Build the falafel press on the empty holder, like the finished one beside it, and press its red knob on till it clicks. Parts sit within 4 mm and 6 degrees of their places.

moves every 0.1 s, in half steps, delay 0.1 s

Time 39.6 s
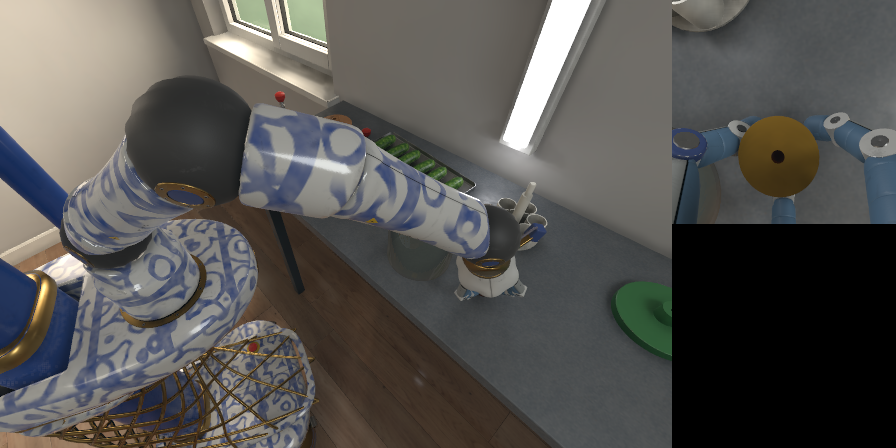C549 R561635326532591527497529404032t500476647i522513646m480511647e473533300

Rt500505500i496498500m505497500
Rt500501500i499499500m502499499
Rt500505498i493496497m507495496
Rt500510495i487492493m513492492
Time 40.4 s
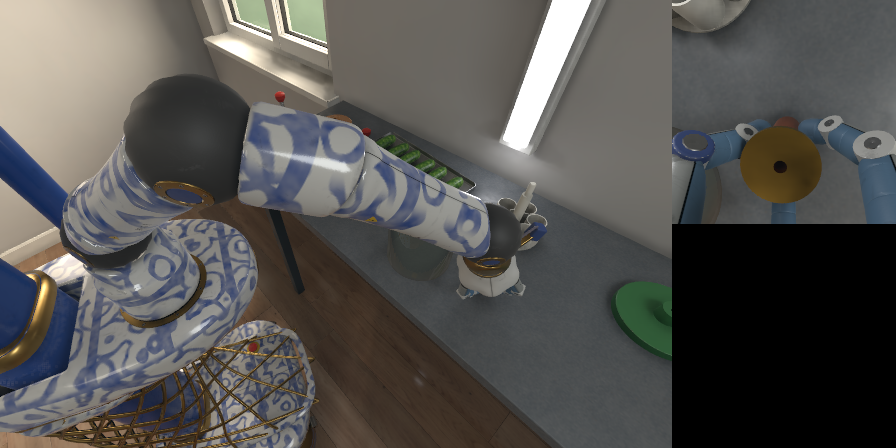C549 R561634326532591527497529404022t500481646i518511646m485508646e473533300

R500460500t500508496i490493495m510495495
R500474500t500509496i488491494m512494494
Rt500511495i486491493m514493493
Ri486490492
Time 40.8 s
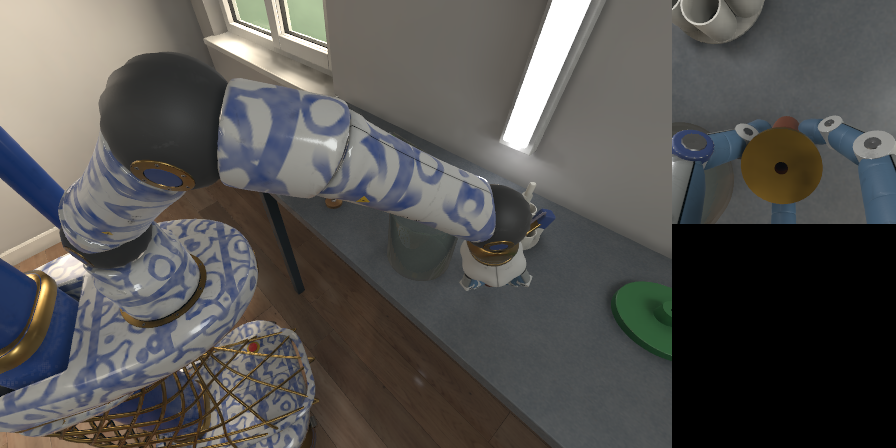C549 R560626325532591527497529404022t500481646i518511646m485508646e470529301

Rt500512495
R500494500t500514493i483488490m517491490
R498474504500502500500t500521489i475484484m525487484
R496450509500504500500t500521488i474484482m526486482
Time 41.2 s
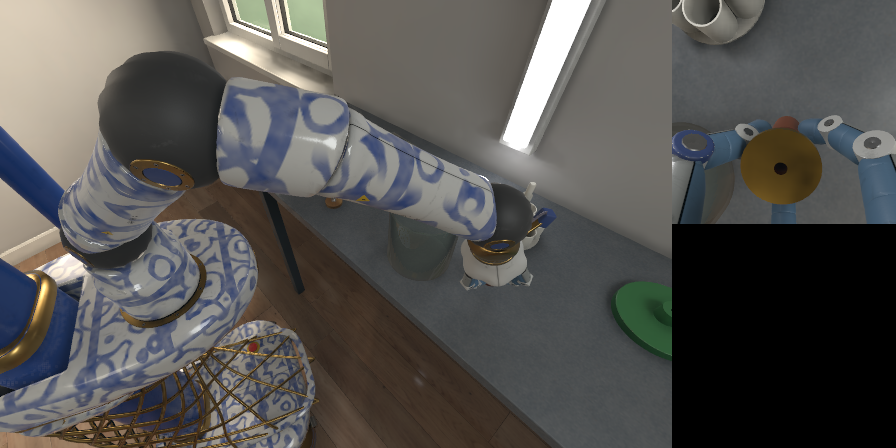C549 R561626325532591527497529404022t500481646i518510646m485508646e470529301

R494422515500506496500e466460514
R493400521499508491500i474483482m525486483e453450520
R488392530501508487500
R485394541500508489500
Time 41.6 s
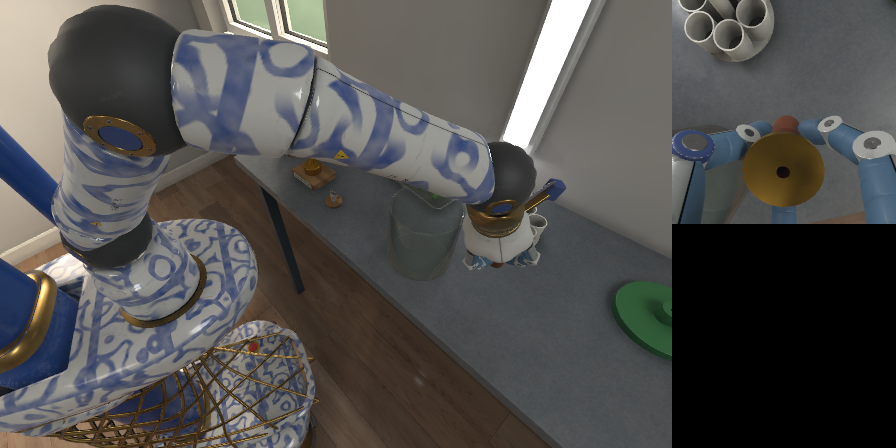C549 R560611328536590525494529405021t500482645i517511645m485508645e464522304

R480402554500506494500
R475410566
R468424578501500503500
R462438588500498504500
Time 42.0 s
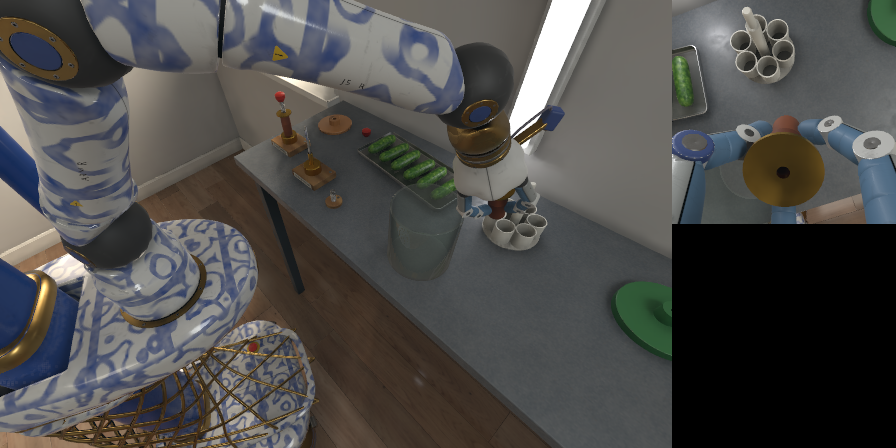C549 R556591339542588524491530405021t500482645i517511645m485508645e453512313

R457454595500496504500
R450468596500492504500
R443482596500490504500e470486525
R437490595501490503500e472486521
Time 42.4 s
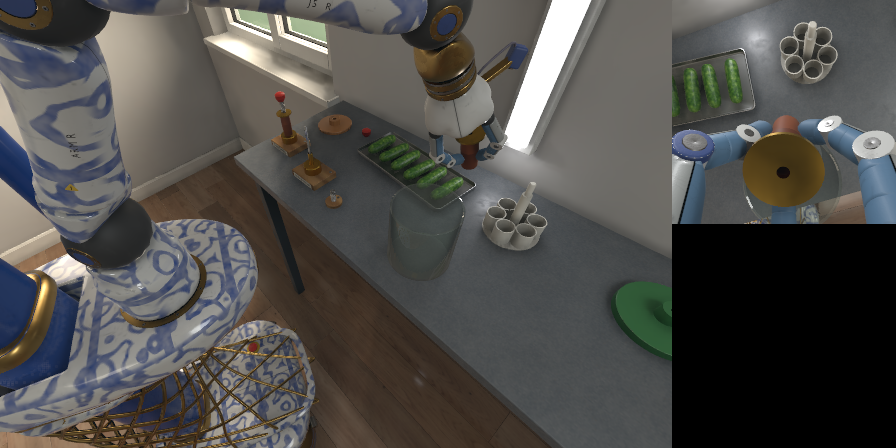C549 R547581358538589525493529405021t500482645i517511645m485508645e446507321

R433496594501490503500
R428498591500490504500
R426500586500490504500
R421498582501490503500t500518491i477483485m523489486
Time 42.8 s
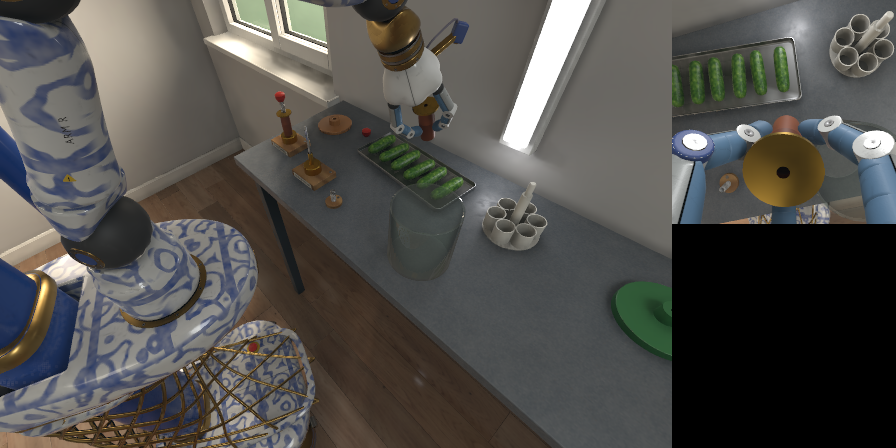C549 R533579377535590527499529404021t500482645i517511645m485508645e440504326

R416498578499488502500t500516492i480485487m521490488
R413500575498488504500t500514494i482486489m518491490
R411500569500488504500
R408500566500490504500t500517492i479485487m520489488
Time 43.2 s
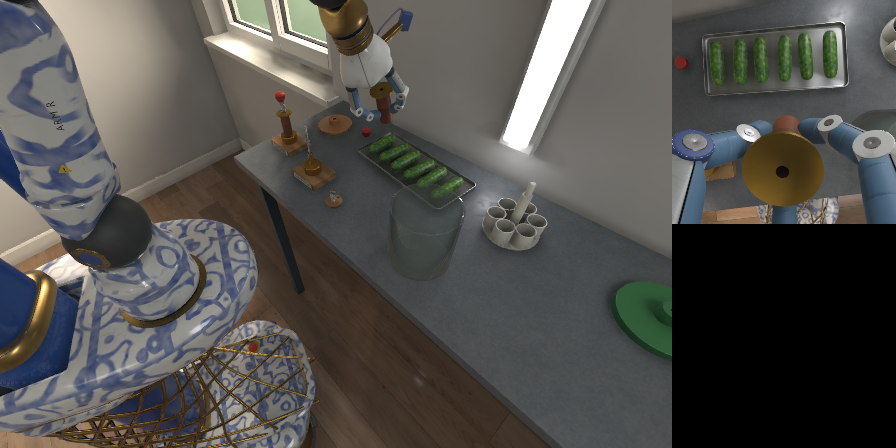C549 R515579394531590529506529404021t500482645i518510646m486509646e432502330

R404500560498490506500t500516492i480487488m519490489
R401506557495488507500t500515492i482487489m518491490
R400516550490488513500t500517491i479486487m520490488
R402526544484488517500t500520490i476484485m523488486
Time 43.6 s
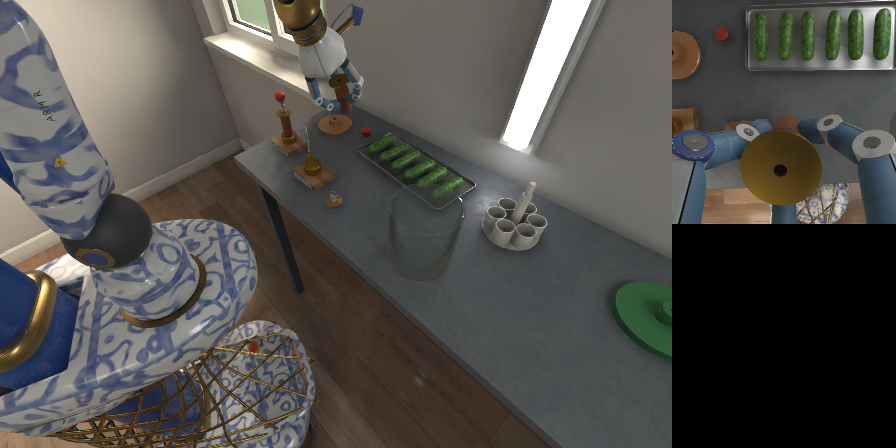C549 R495580406526592530512527405021t500481646i518510646m486508646e424500332

R406538539482490518500t500521488i474483482m525487483
R411546533481490516500
R429542520487492510500
R452532513493494506500
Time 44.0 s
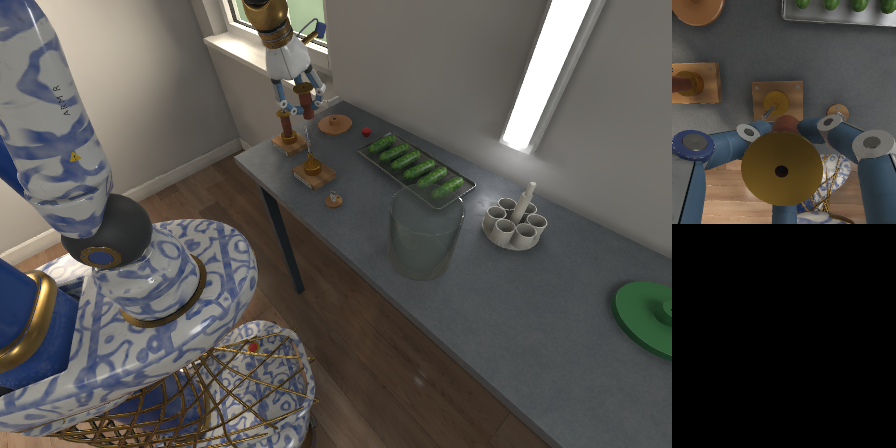C549 R475588414514597519517517403021t500482645i518510645m486509645e426501336

R476516505
Rt500515492i480486487m518490489
R500500500t500514494i481487489m517490491
hold
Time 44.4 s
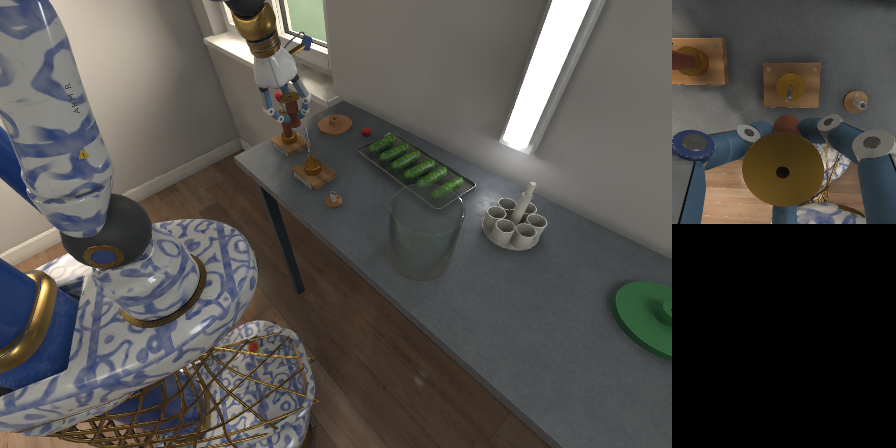C549 R468592416511598517519514403021t500482645i518510646m486509645e427502337

R502500501
R517506511e528508505
R528512522
R526520521
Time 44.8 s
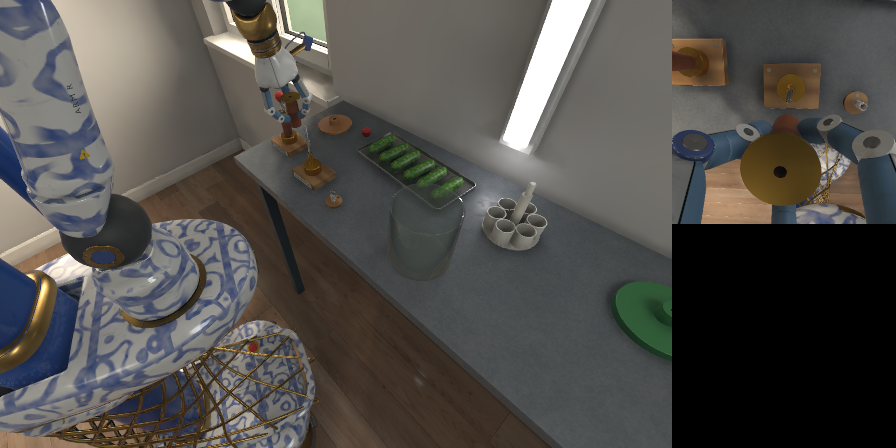C549 R469592417511598517519514403021t500481646i518510646m485508646e429502338

R513528512
R505540504
R502550501
R500556500t501517492i480487488m519490489
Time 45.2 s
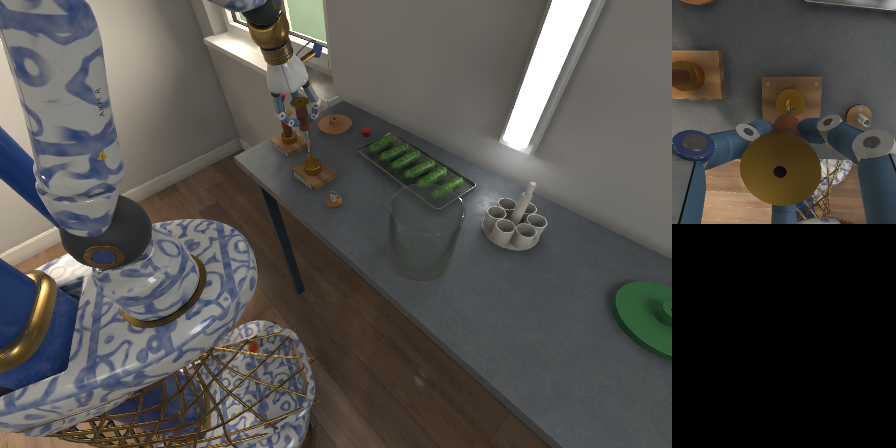C549 R473599420511598516519514403021t500481646i518510646m485508646e436505341

R498558499t501519490i477486485m521489486
R500550500t501521489i475484483m524487484
R500542500t501522488i474483482m525486483
R501536498t501521488
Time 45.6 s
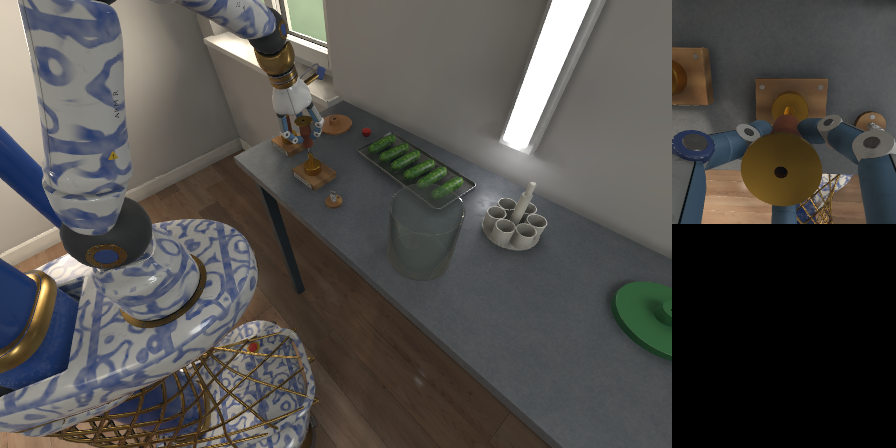C549 R473610420511598516519514403021t500482646i518510645m486508646e441507344

R501534498t501516492i480487488m518490489
R500538500t501515493i481487489m517491490
R498542499t501515493e523514514
R498540499t501516492i480487487m518490489
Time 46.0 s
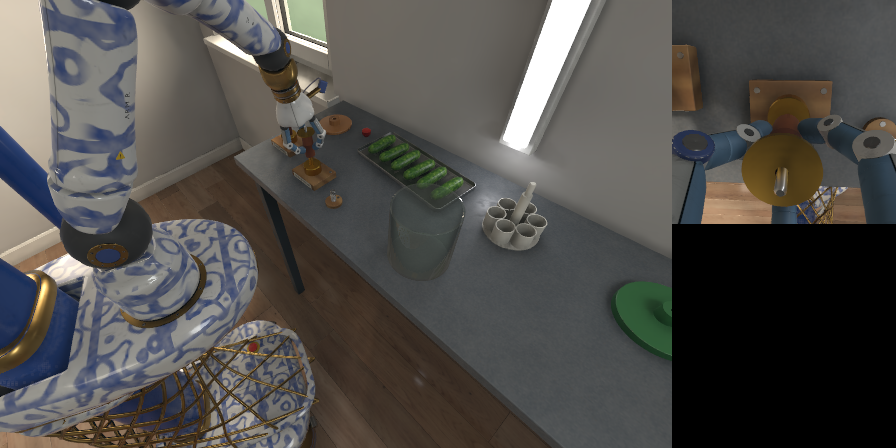C549 R473618420511598517519514403021t500482646i518510646m486509646e444509347

R500532500t501518490i477485485m521488486
R498516499t501520489i474484483m523486485
Rt501518491i477485485m521488487
R498502499t501520489i474484482m522487485
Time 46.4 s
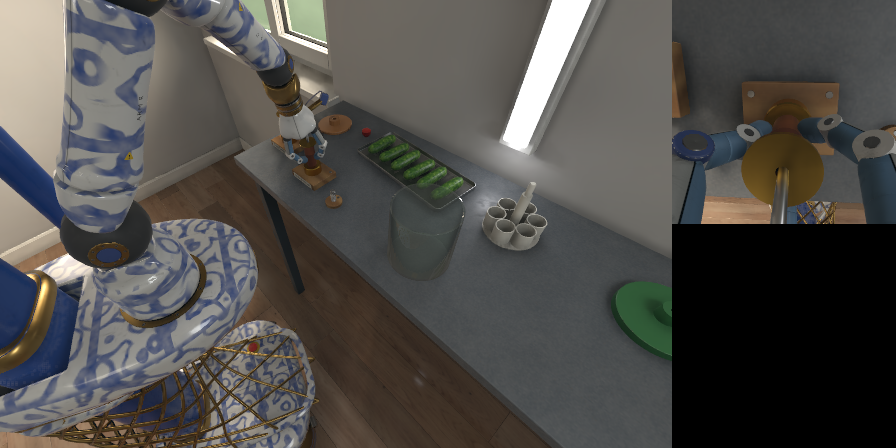C549 R473624419511598517519514403021t500482646i518510646m486508646e447511349

Rt501521488i473484481m524486484
Rt501516492i479487487m518489489
Rt500506498i492495497m507496497
Rt500499500i501500500m499500500
Rt500499500i501500500m499501500
R500502500t500498500i501501500m498501500
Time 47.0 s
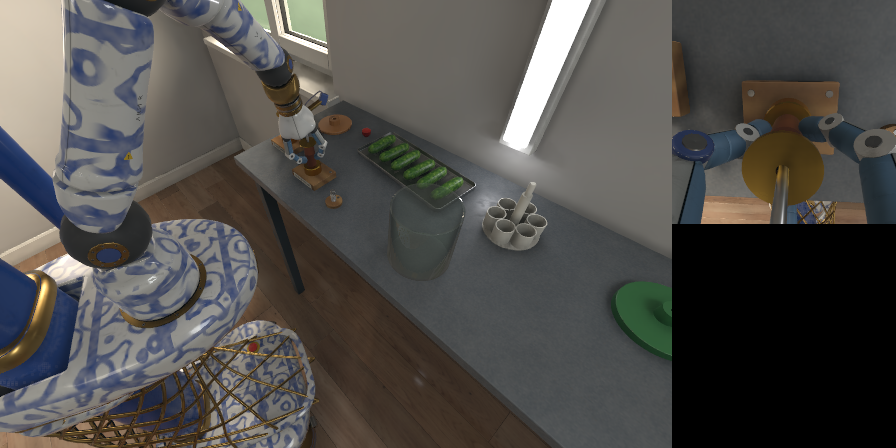C549 R473624419511598517519514403024t500480646i520510646m485509646e447511349

Rt500498500i501501500m498501500
Rt500494500i504503500m493504500
Rt500490500i509506500m489506500
Ri507505500
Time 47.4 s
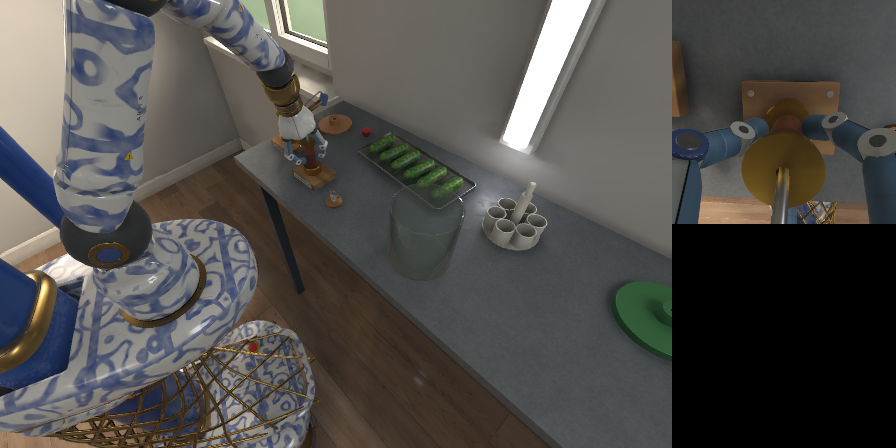C549 R473625419511598517519514403031t500476646i523512646m481511646e447511349

Rt500494500i503503500
hold
hold
R500498500t500496500i502502500m496502500
R500482500t500494500i505503500m494503500
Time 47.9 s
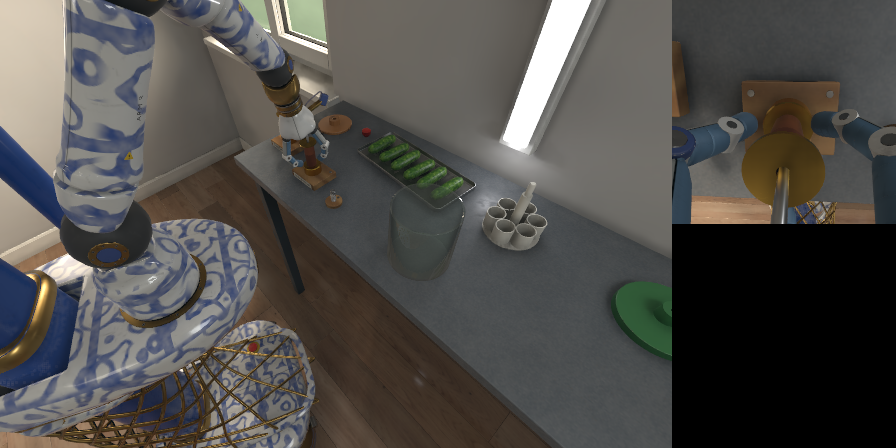C549 R473625419511598517519514403047t500468646i528516646m473516646e447511349

R501462498
R501438498
R500420500
R500410500
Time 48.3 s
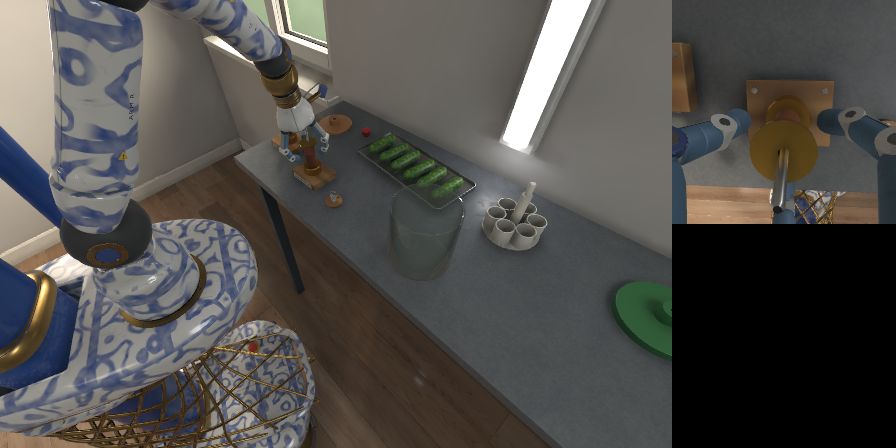C549 R473618419511598517519514403058t500463646i532519646m468519646e444509346

R501408498
R507414488
R512428477
R516452472
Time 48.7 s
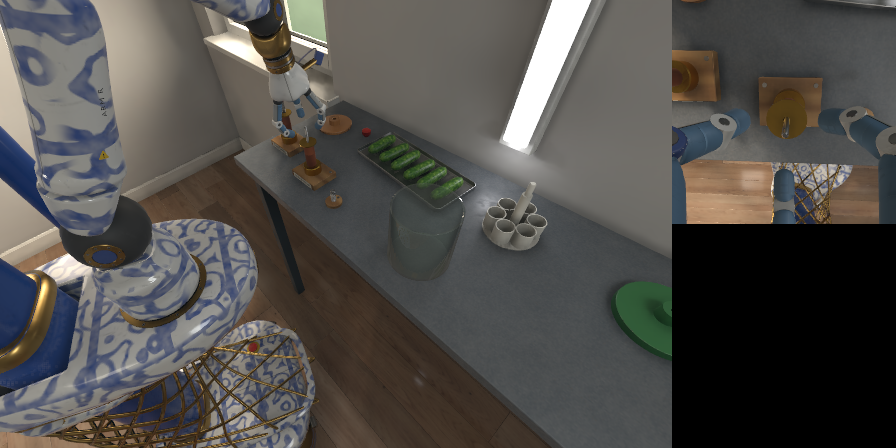C549 R474599418511598517519515403059t500463646i533519646m467519646e435504340

R516478472
R512494481
hold
hold
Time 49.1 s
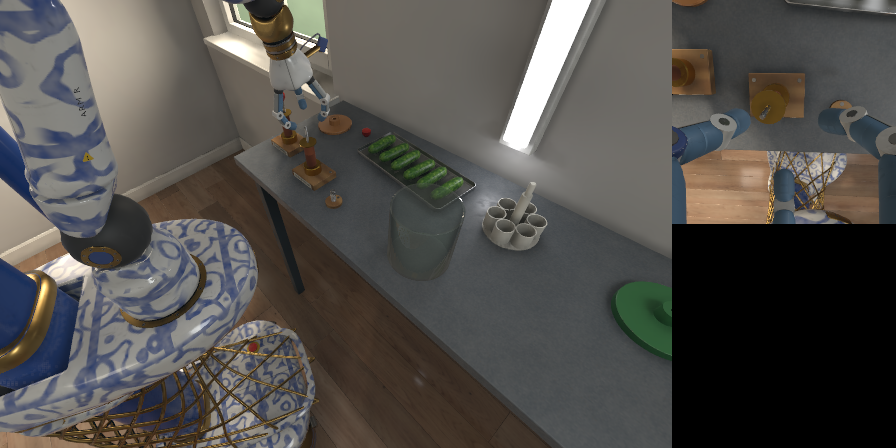C549 R476593413511598517519515403059t500463646i533519646m467519646e431502337

hold
R507500483501502498500t500505500i496497500m504498500
R515502463502506494500t500510500i491494500m509495500
R524510441509508489500t500511500i490494500m509494500
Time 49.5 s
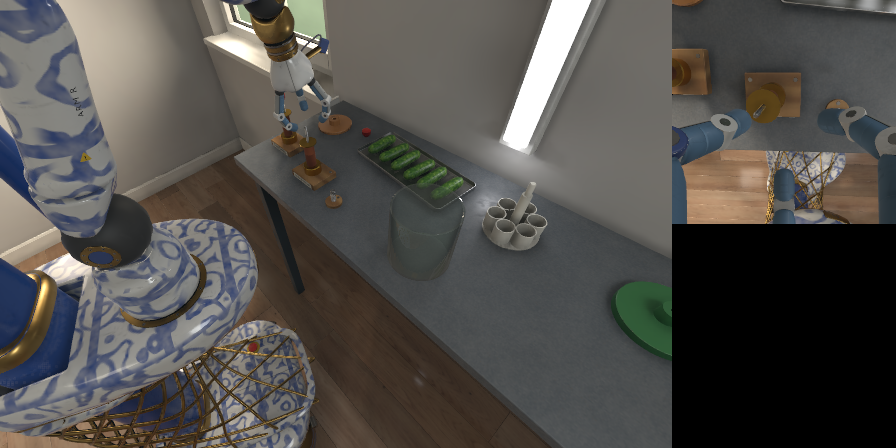C549 R477593411512598517518515403055t500465646i531518646m469518646e430502337

R527522429513508484500t500511500i490494500m509494500
R523542427512506481500t500502500i496498499m503498500
R520562437507502483500t500510497i487493495m513493496
R515578454499500491500t500502500i498499500m502499500
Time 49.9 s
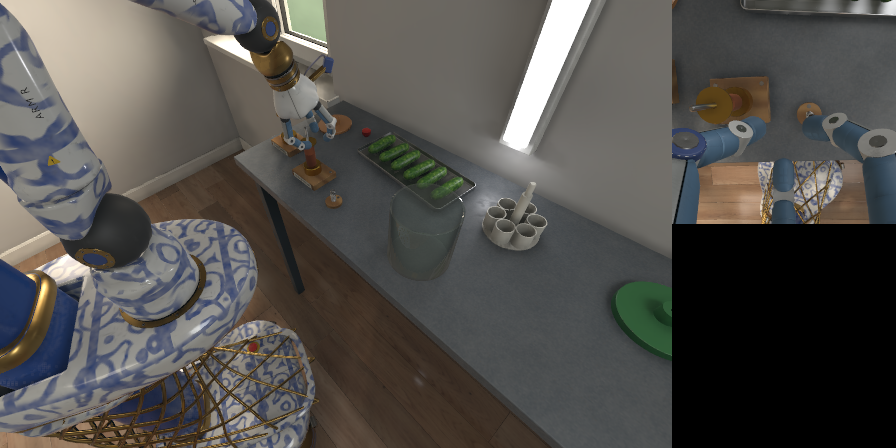C549 R483599398524594524516521403034t500475646i521512646m478513646e420500332

R508586469494496498500t500506499i493496498m507496498
R503588482494494500500t500512495i486492493m514492493
R503582488496494498500t500502500i498499500m503499500
R501566492499496497500t500495502i506504503m495503503e549516513
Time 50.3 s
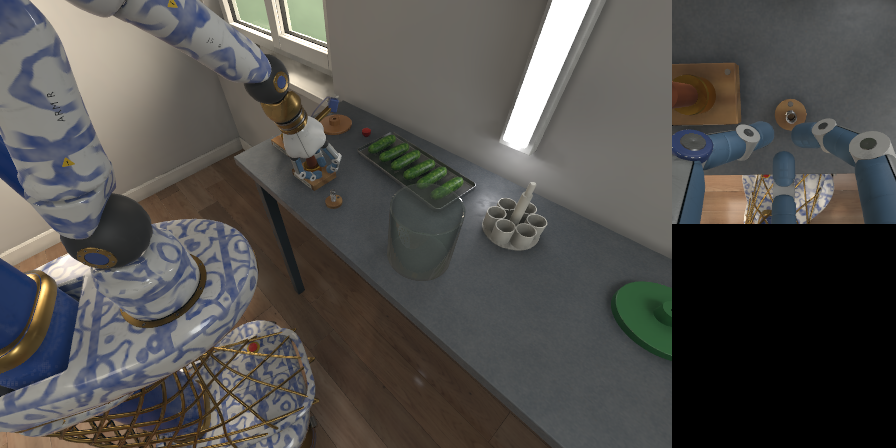C549 R485617391525594522519518403009t500486643i510506642m489506642e428501333

R499544493502496496500e530510512
R498522495m493504503e512504507
hold
hold
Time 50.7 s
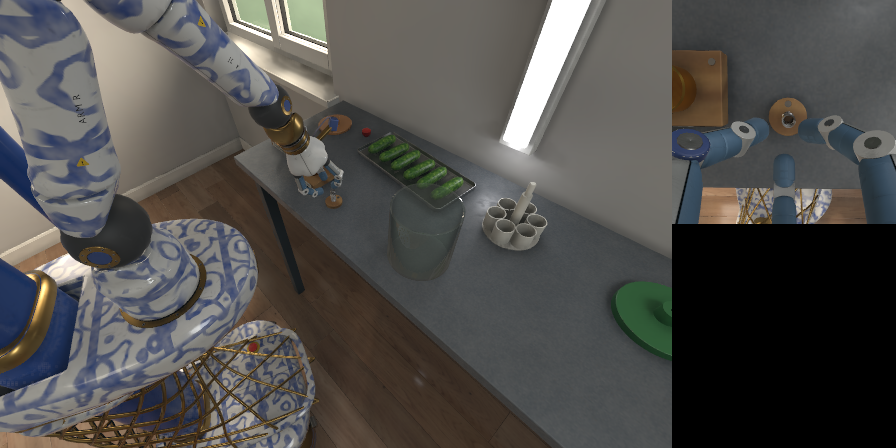C549 R485625390526594523522518404027t500478646i519511646m482511646e435503336

hold
hold
R509510504500502500500
R517522505
R517534507
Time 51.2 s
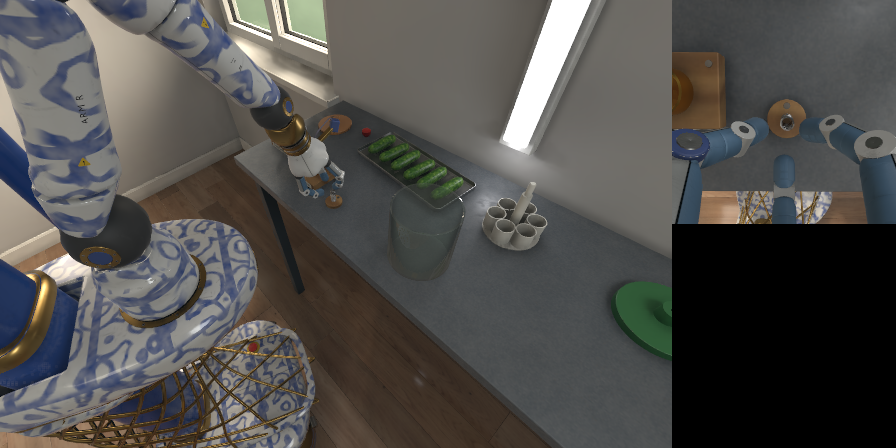C549 R486626391527594523521518404028t500478646i519511646m481511646e436504336

R511538505t500502500i498499500m502499500
R505534504t500501500i499499500
R502524501t500505498i494496497m507496497
R501512498t500503500i497498500m502498500
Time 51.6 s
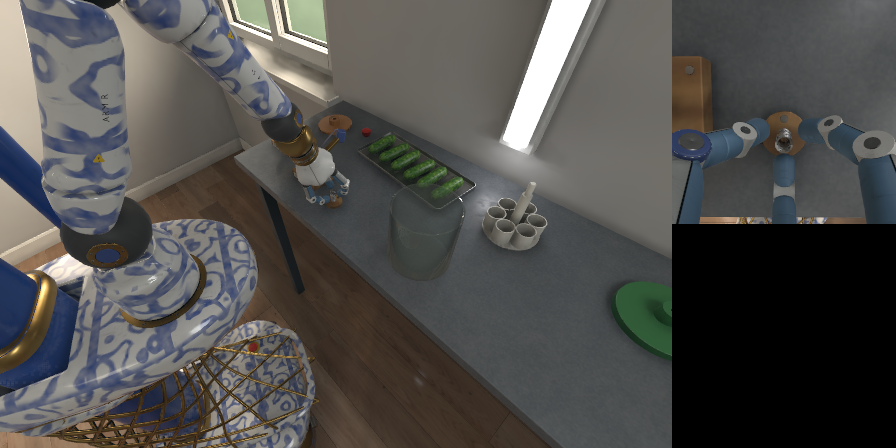C549 R488634392526594523521518404026t500479646i518511646m482510646e442507342

Rt500503499i496497498m504497498
R500500500t500499501i502501501m499500501
Rt500501500i499500500m501500500
Rt500504499i495497498m505497498
Rt500503501i498499501m502499501
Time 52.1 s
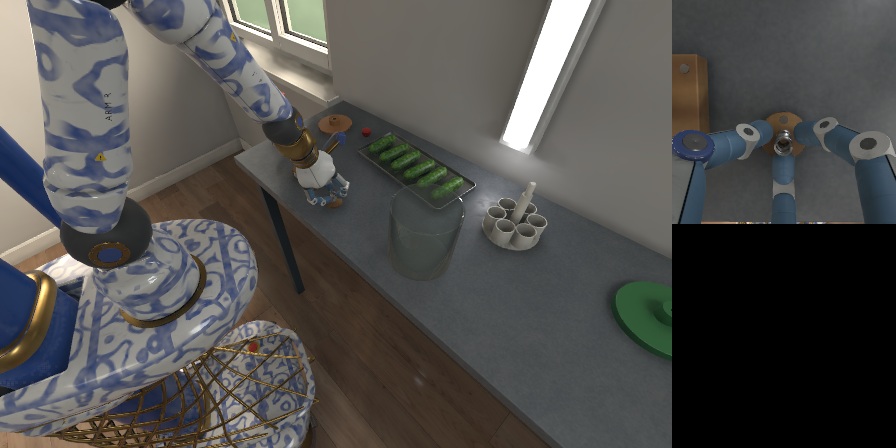C549 R488635392527594523521518404019t500481646i515509645m485508646e442508344

Rt500503501m502499501
Rt500502501i500500502m501500502
Rt500504500i498499501m502499501
Rt500503498i496498498m504498498
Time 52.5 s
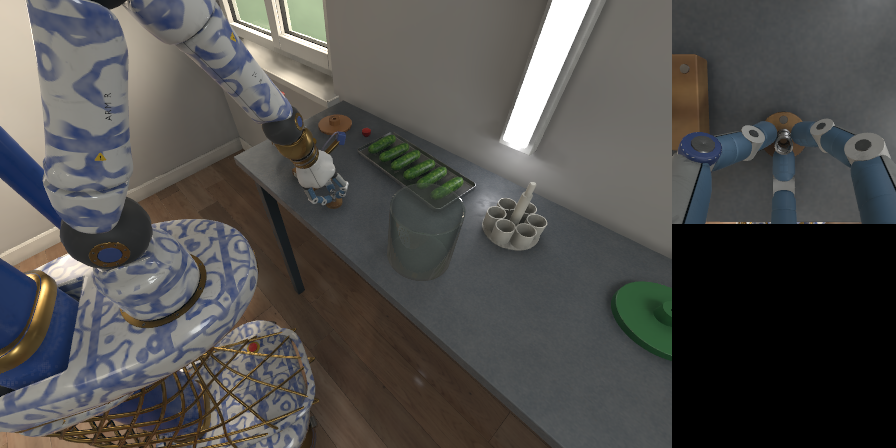C549 R488635392527594523521518404013t500485647i513508646m488507646e442508344

Rt500507496i491495494m509494494
R500498500t500509495i488493492m512493492
R500488500t500509496i489493494
R500476500t500509496
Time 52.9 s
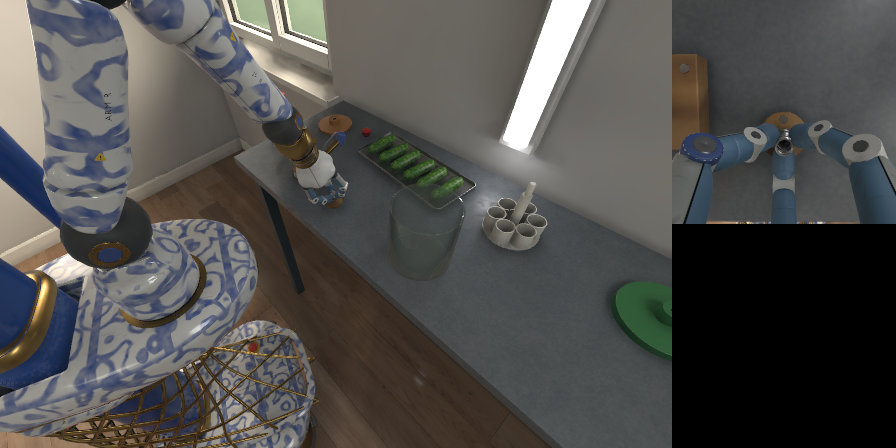C549 R488635392527594523521518404009t500487645i511507645m490505645e442508344

R500468500
R500466500i489493494m511494494
R500466500t500509495i489492493
R500470500t500510495
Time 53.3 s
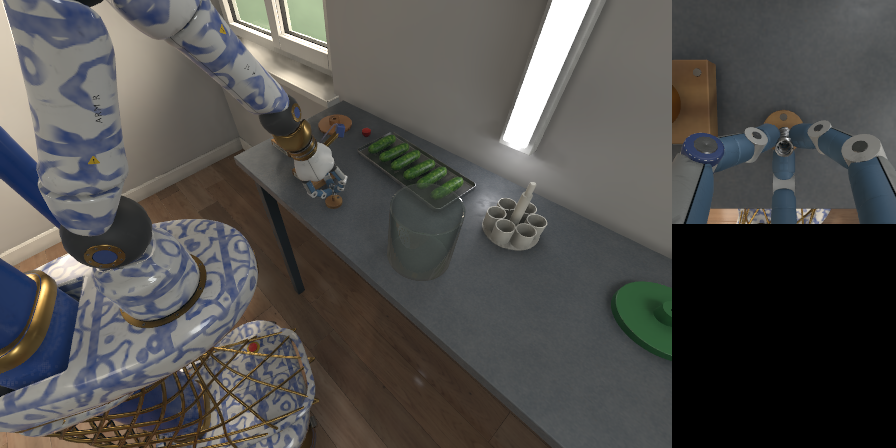C549 R488629392527594523521518404008t500488646i511507645m490505645e439506339

R500480500
Ri488492493m511494493
hold
hold
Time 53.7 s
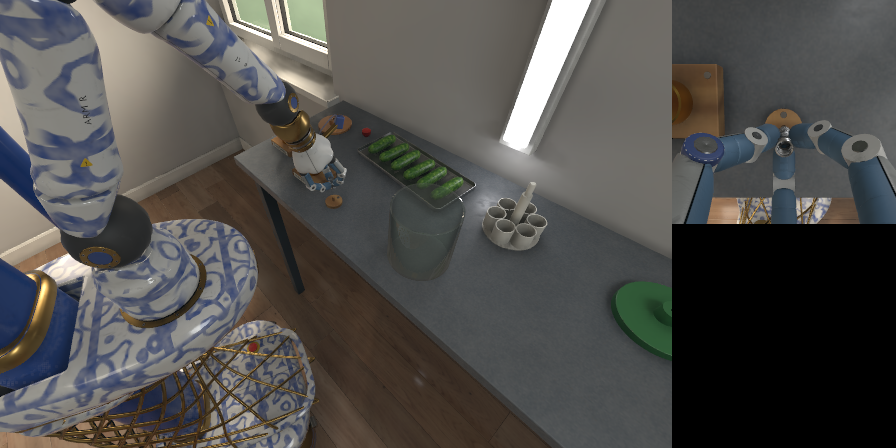C549 R488624392527594523521518404008t500488645i511507645m491505645e437504336

R495482511499498502500t500513493i485489490m515492491
R488458525499494502500t500514493i484489489m516491490
R480434539500488500500
R472420547502484501500
